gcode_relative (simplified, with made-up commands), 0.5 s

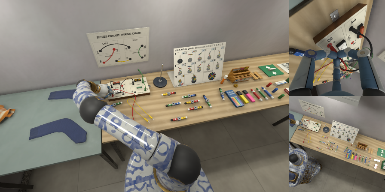R 644 217 67, 34 -50 -80, 39 -69 60, 2, tips 0 -7 130, 9 4 133, -9 4 132. Base. Head -14 53. Camera 12 133 813, 58 -15 -80, -24 -97 0

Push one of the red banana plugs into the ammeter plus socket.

G91 G1 X-0.6 Y1.0 Z-15.3 A0.0 B0.0 C0.0 S0.0
